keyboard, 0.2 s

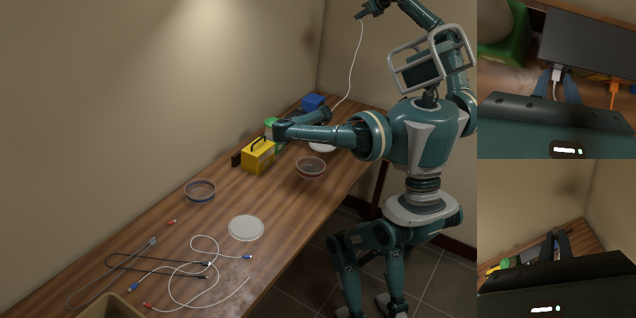R 542 537 1864, -48 63 61, 79 1 61, 11. L 275 1040 1658, -50 78 37, 60 1 80, 28. Base. Camera 1087, 0 58 81, 100 0 0

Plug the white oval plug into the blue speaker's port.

R> x11 L> d2 r15 s2
